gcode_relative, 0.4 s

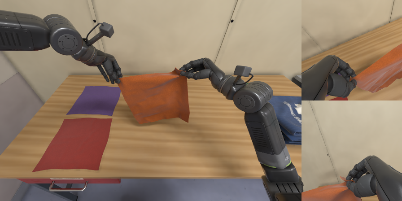R 512 -122 1145, 35 86 -38, 89 -18 42, 0, tips 15 43 123, 21 55 125, 4 54 125, -13 49 122, -27 51 109. L 508 127 1112, -10 -34 -93, -100 4 9, 0, tips 15 -45 122, 22 -57 125, 4 -53 123, -13 -52 122, -28 -53 109. Base. Head 0 41. Camera 93 0 1396, 73 0 -69, 0 -100 0

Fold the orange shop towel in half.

T1 G91 G1 X0.1 Y5.5 Z-10.7 A2.1 B0.1 C-0.2 S0.0
T2 G91 G1 X0.2 Y6.1 Z17.1 A4.9 B-0.1 C0.0 S0.0
